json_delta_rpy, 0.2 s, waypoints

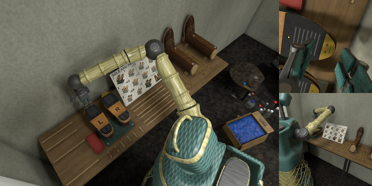R 784 -69 216, 0 1 -100, 95 -31 0, 52. Base. Camera 125 256 1299, 30 -44 -84, -85 -53 -3

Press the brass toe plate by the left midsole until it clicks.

{"arm": {"position": {"x": -23.8, "y": 7.2, "z": 40.0}, "rotation": {"roll": 0.2, "pitch": -0.4, "yaw": 0.0}, "grip": 0.66}}
